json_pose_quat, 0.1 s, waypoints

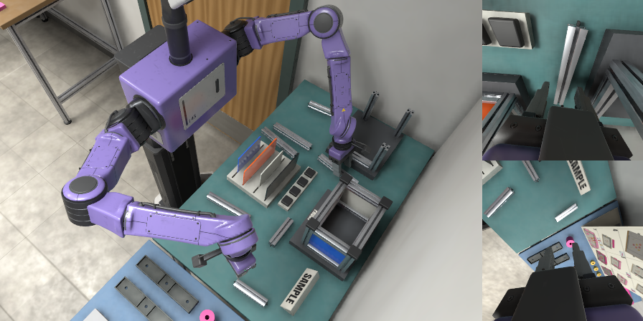R 531 -329 297, 0 0 -100, 95 -32 0, 38. L 556 258 46, 28 -3 -96, 11 99 0, 51. Base. Camera 712 -550 1239, -33 42 -84, 78 63 1
{"right": {"position": [0.531, -0.329, 0.297], "rotation": [0.000, 0.812, 0.583, 0.003], "gripper": 0.038}, "left": {"position": [0.556, 0.258, 0.046], "rotation": [0.140, 0.056, 0.989, -0.008], "gripper": 0.051}, "base": [0.000, 0.000, 0.000]}

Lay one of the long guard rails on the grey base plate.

{"right": {"rotation": [-0.001, 0.812, 0.584, 0.004]}, "left": {"position": [0.556, 0.258, 0.022], "rotation": [0.142, 0.056, 0.988, -0.009]}, "base": [0.000, 0.000, -0.001]}
